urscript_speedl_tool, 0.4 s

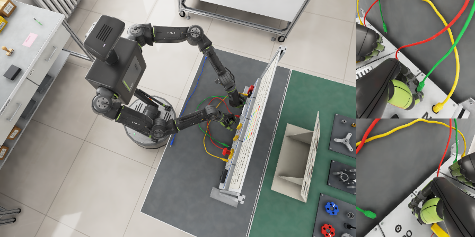R 230 1215 314, 51 56 -66, 43 50 75, 0, tips 9 45 121, 21 47 124, 7 44 68, -10 41 61, -21 40 55. L 312 1212 484, 82 58 4, 26 -43 86, 7, tips 15 -31 124, 16 -63 125, 6 -44 74, -10 -40 65, -22 -39 59. Base. Camera 1290, -7 95 30, 100 7 0

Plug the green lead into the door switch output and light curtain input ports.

speedl(in_tool([0.000, 0.000, -0.002, 0.00, 0.00, 0.00]), a=5) # right
rq_move(255) # right
set_thumb([0.000, 0.000, 0.000]) # right
set_index([0.000, 0.000, 0.000]) # right
set_middle([0.000, 0.000, 0.000]) # right
set_ring([0.000, 0.000, 0.000]) # right
set_little([0.000, 0.000, 0.000]) # right
speedl(in_tool([0.060, 0.007, -0.044, 0.00, 0.00, 0.00]), a=5) # left
rq_move(230) # left
set_thumb([0.000, 0.000, 0.000]) # left
set_index([0.001, 0.005, -0.001]) # left
set_middle([0.000, 0.000, 0.000]) # left
set_ring([0.000, 0.000, 0.000]) # left
set_little([0.000, 0.000, 0.000]) # left
set_base([0.000, 0.000, 0.000])
